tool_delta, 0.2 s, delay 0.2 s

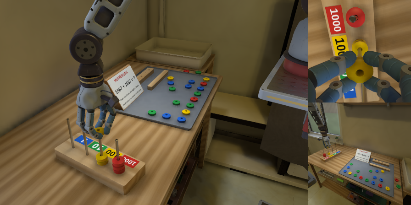R -158 423 587, 0 100 0, -61 0 -79, 8, tips 19 -11 145, 18 12 145, -18 12 145, -18 -12 145. Base. Camera 587, 0 49 87, 100 -1 0

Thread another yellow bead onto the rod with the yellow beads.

R500500526500500500493t500500500i500499500m500499500r500501500
